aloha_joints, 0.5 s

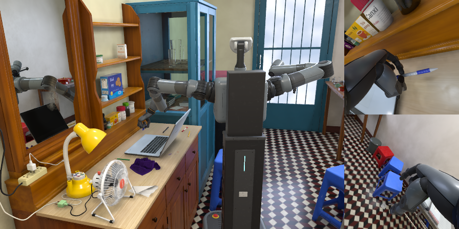R joints 89 110 -83 135 76 -103 122, 446 -425 309, -1 0 -100, 15 -99 0, 52, tips 16 -1 124, 28 93 125, 6 43 74, -13 41 66. L joints 50 93 -87 94 63 -72 134, 447 635 48, 1 -1 -100, 30 -95 1, 0, tips 17 -36 107, 25 -54 109, 6 -45 64, -14 -42 57. Torso joints 619. Base. Camera -1584 302 741, 96 5 -28, 5 -100 -3
[0.875, 1.622, -1.517, 1.636, 1.107, -1.260, 2.330, 0.00, 0.017, -0.036, 0.107, 0.025, -0.054, 0.109, 0.006, -0.045, 0.064, -0.014, -0.042, 0.057, 1.552, 1.915, -1.457, 2.360, 1.322, -1.803, 2.134, 0.55, 0.016, -0.001, 0.124, 0.028, 0.093, 0.125, 0.006, 0.043, 0.074, -0.013, 0.041, 0.066, 0.619, 0.000, 0.000, 0.000]

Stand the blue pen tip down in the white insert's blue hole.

[0.539, 1.582, -1.094, 1.621, 1.030, -1.351, 2.278, 0.00, 0.018, -0.039, 0.106, 0.025, -0.051, 0.107, 0.006, -0.045, 0.063, -0.013, -0.042, 0.057, 1.563, 1.915, -1.466, 2.359, 1.323, -1.805, 2.132, 0.55, 0.016, -0.001, 0.124, 0.028, 0.093, 0.125, 0.006, 0.043, 0.075, -0.013, 0.041, 0.066, 0.618, 0.000, 0.000, 0.000]
